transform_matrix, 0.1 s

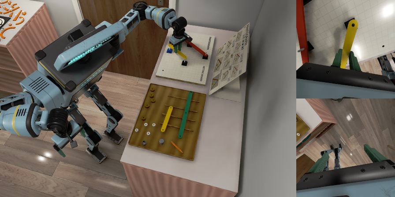R 394 -338 236, 0 0 -100, 0 -100 0, 110. L 339 577 84, 0 0 -100, -26 -97 0, 22. Base. Camera 994 -493 1239, -39 45 -80, 78 62 -4
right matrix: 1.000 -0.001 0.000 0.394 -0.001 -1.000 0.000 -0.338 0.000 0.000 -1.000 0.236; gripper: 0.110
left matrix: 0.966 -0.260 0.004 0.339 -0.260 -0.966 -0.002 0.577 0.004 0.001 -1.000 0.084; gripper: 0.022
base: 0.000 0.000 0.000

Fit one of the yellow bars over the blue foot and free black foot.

left matrix: 0.968 -0.251 0.004 0.339 -0.251 -0.968 -0.003 0.577 0.004 0.002 -1.000 0.084; gripper: 0.016
